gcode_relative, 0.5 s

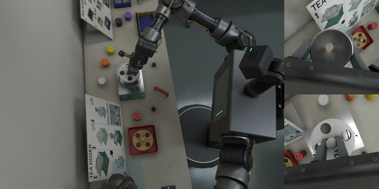R 593 -133 1006, 37 2 -93, 6 -100 1, 24. L 518 441 1111, 36 -25 -90, -56 -83 0, 89. Camera 410 365 2114, 7 -32 -95, -98 -18 -2

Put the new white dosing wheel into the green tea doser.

T1 G91 G1 X-0.3 Y4.5 Z-6.6 A0.0 B0.0 C0.0 S12.5
T2 G91 G1 X0.0 Y0.0 Z0.0 A0.0 B0.0 C0.0 S73.9
